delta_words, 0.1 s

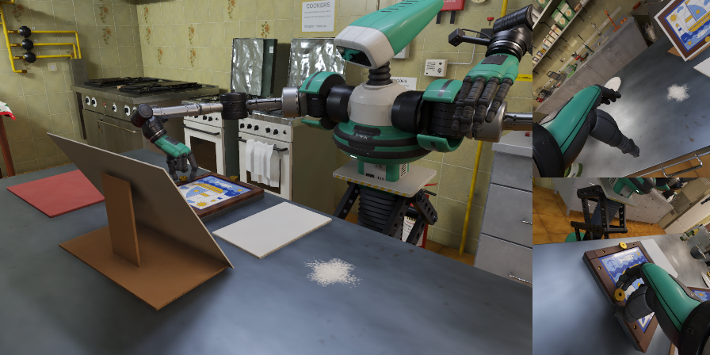R -267 417 1187, 3 100 0, 97 -3 -22, 34, tips 15 22 125, 24 71 125, 7 72 125, -10 40 66, -21 39 60. L 375 161 727, -11 99 -12, 68 16 72, 96, tips 15 12 123, 21 -106 124, 4 -106 125, -13 -107 122, -28 -104 102. Base. Camera 468, 0 34 94, 100 1 0

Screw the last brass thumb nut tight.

R right 0 cw 1 close 2t500503500i500498500m500498500r500500500l500500500 L right 0 B500500500
